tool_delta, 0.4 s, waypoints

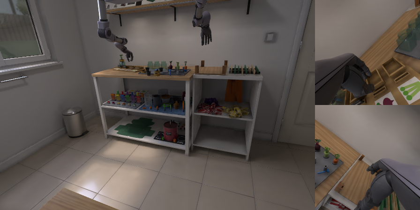R 393 76 1543, 0 100 0, 39 0 92, 96, tips 15 -12 123, 26 105 124, 5 106 125, -16 106 122, -40 102 103. L -324 230 1975, 4 100 6, -61 7 -79, 22, tips 15 -28 124, 22 -65 125, 5 -65 125, -11 -40 66, -27 -38 59. Base. Camera 1206, -2 37 93, 100 6 0

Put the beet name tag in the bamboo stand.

R500500500 L500499501500500500499t500500500i500500500m500499500r500500500l500500500 B481410500
